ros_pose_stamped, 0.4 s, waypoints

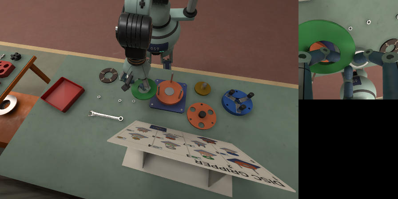R 471 -103 146, -11 -8 -99, -77 -62 14, 26, tips 0 -25 131, 16 10 132, -16 10 132. Base. Camera 806 -47 614, -48 -2 -88, 1 100 -2
pose: {position: {x: 0.4708, y: -0.1029, z: 0.1464}, orientation: {x: 0.900, y: -0.430, z: -0.034, w: 0.061}}
gripper: {position: 0.0256}
thumb: {thumb_x: 0.0000, thumb_y: -0.0249, thumb_z: 0.1314}
index: {index_x: 0.0161, index_y: 0.0100, index_z: 0.1315}
middle: {middle_x: -0.0159, middle_y: 0.0097, middle_z: 0.1318}
base: {forward: 0.0000, left: 0.0000, turn_left: 0.000}

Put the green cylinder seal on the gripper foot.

pose: {position: {x: 0.4220, y: 0.0076, z: 0.1354}, orientation: {x: 0.930, y: -0.361, z: -0.033, w: 0.064}}
gripper: {position: 0.0108}
thumb: {thumb_x: 0.0000, thumb_y: -0.0116, thumb_z: 0.1243}
index: {index_x: 0.0117, index_y: -0.0024, index_z: 0.1245}
middle: {middle_x: -0.0130, middle_y: -0.0014, middle_z: 0.1264}
base: {forward: 0.0001, left: -0.0001, turn_left: 0.000}
